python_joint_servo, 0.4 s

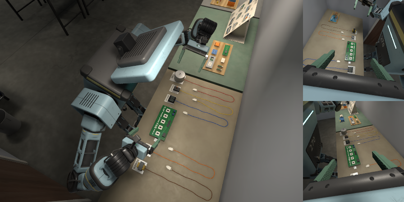R joints 33 62 24 136 -56 84 -34, 317 -248 327, 14 82 -55, 99 -9 12, 110. L joints 88 50 -23 119 -56 94 -17, 367 178 396, -9 -75 -65, -100 7 6, 110. Torso joints 434. Base. Camera 456 -445 1081, -23 43 -87, 90 43 -3
right.servo_j([0.579, 1.080, 0.420, 2.374, -0.983, 1.462, -0.596])
right.gripper.move(0.110)
left.servo_j([1.543, 0.872, -0.405, 2.072, -0.979, 1.643, -0.300])
left.gripper.move(0.110)
torso.move(0.434)
base.move(0.000, 0.000, 0.000)

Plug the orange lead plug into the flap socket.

right.servo_j([0.579, 1.080, 0.421, 2.373, -0.983, 1.463, -0.597])
left.servo_j([1.556, 0.871, -0.438, 2.078, -1.006, 1.644, -0.255])
left.gripper.move(0.070)
